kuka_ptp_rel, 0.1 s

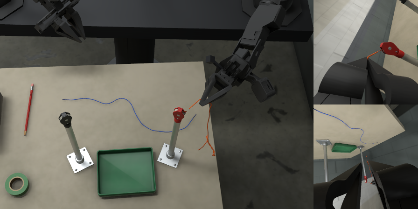R joints 51 -10 138 1 -10 -4, 327 -144 183, 56 68 -48, -79 61 -5, 14. L joints 25 15 95 145 23 -46, 600 170 329, 79 -61 -1, -13 -15 -98, 0. Camera 1031 22 1178, -45 4 -89, 1 100 4

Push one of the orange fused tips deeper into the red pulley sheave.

L: PTP_REL {A1 -0.45, A2 0.43, A3 0.00, A4 -0.57, A5 0.44, A6 2.59}
